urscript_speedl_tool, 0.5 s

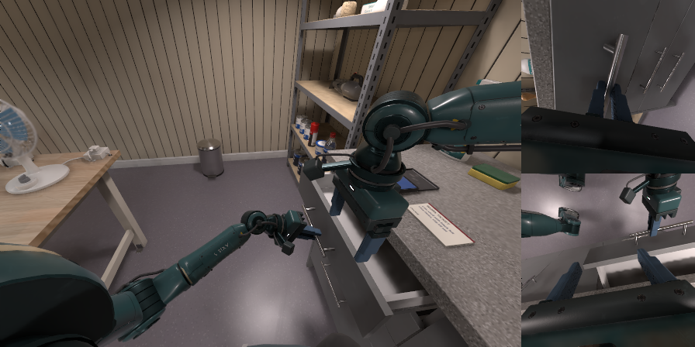R 161 293 225, 0 100 0, -13 0 99, 90. L 169 504 372, 90 42 12, -42 91 -5, 12. Base. Head 20 36. Camera 1300, 0 59 81, 100 0 0

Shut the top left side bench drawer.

speedl(in_tool([0.000, 0.000, 0.000, 0.00, 0.00, 0.00]), a=5) # right
rq_move(46) # right
speedl(in_tool([-0.002, -0.085, 0.187, 0.00, 0.00, 0.00]), a=5) # left
rq_move(255) # left
set_base([0.000, 0.000, 0.000])
set_head([0.00, 0.00])
